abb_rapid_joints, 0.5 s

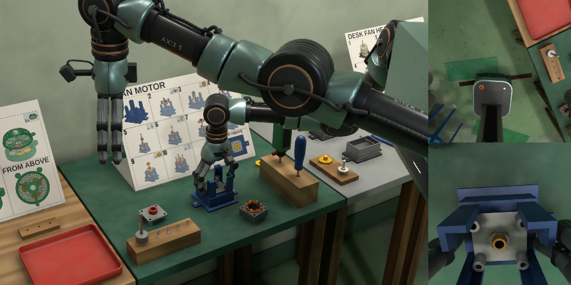R joints 8 36 82 36 -93 -34, 432 -476 54, 0 0 -100, 87 50 0, 72, tips 0 -45 146, 12 46 146, -12 42 147. L joints 99 -22 10 5 -107 114, 628 -10 473, 3 -2 -100, 2 -100 2, 126, tips 0 75 145, 12 -74 147, -12 -74 147. Torso joints 837. Base. Camera 480 893 964, -3 -87 -49, -100 2 1
T_ROB_R: MoveAbsJ [8.1,36.3,82.3,35.7,-92.8,-34.4], vmax, fine, tool0;
T_ROB_R: g_MoveTo 72.2;
T_ROB_R: Set_thumb [0.0,-45.3,145.7];
T_ROB_R: Set_index [11.5,45.7,146.5];
T_ROB_R: Set_middle [-11.5,42.3,146.6];
T_ROB_L: MoveAbsJ [99.0,-21.6,10.0,4.6,-107.1,114.1], vmax, fine, tool0;
T_ROB_L: g_MoveTo 126.1;
T_ROB_L: Set_thumb [0.0,75.1,145.5];
T_ROB_L: Set_index [11.5,-74.0,146.6];
T_ROB_L: Set_middle [-11.5,-74.1,146.5];
Set_torso [837.2];
Set_base [0.0,0.0,0.0];

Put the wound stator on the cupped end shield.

T_ROB_R: MoveAbsJ [8.3,40.0,87.8,39.7,-97.8,-31.2], vmax, fine, tool0;
T_ROB_R: g_MoveTo 76.6;
T_ROB_R: Set_thumb [0.0,-47.3,145.7];
T_ROB_R: Set_index [11.5,46.1,146.3];
T_ROB_R: Set_middle [-11.5,46.5,146.7];
T_ROB_L: MoveAbsJ [98.6,-21.6,10.7,4.5,-107.5,114.1], vmax, fine, tool0;
Set_base [0.1,-0.1,0.0];
